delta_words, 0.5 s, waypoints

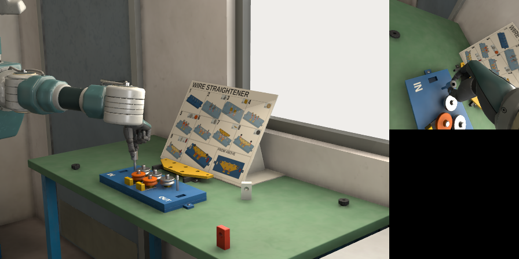R -206 503 1809, 1 100 1, 20 -1 98, 7, tips 15 32 124, 15 63 125, 7 45 63, -10 42 56, -22 42 51. Base. Camera 602, 0 23 97, 100 2 0

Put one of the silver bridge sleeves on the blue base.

R down 36 close 7t501513496i502487496m500500500r500500500l500500500
